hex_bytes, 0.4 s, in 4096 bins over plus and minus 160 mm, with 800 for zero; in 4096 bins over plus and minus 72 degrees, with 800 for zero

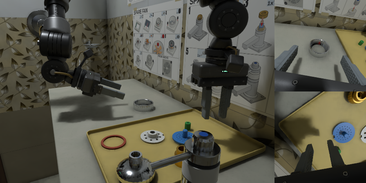R 184 190 427, 0 100 0, -99 0 -12, 32. L -64 193 627, 91 38 18, 19 0 -98, 96. Camera 264, 0 30 95, 100 1 0

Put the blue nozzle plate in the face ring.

7E39F78288087F57FFB56800801800800800800209
